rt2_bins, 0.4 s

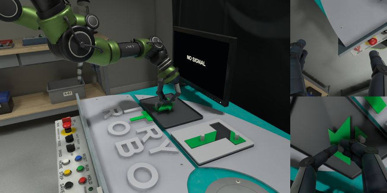R 503 -487 51, 0 0 -100, 8 100 0, 4, tips 0 -10 145, 12 10 146, -12 13 146. L 545 -77 134, 0 0 -100, -100 0 0, 126, tips 0 75 145, 12 -74 147, -12 -74 147. Camera -307 -676 459, 85 31 -42, 32 -95 -5

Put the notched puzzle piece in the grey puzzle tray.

0 128 128 117 128 128 128 251 128 128 128 128 128 128 128 128 128 128 128 128 128 128 128 0 128 128 128 128 128 128 128 128 128
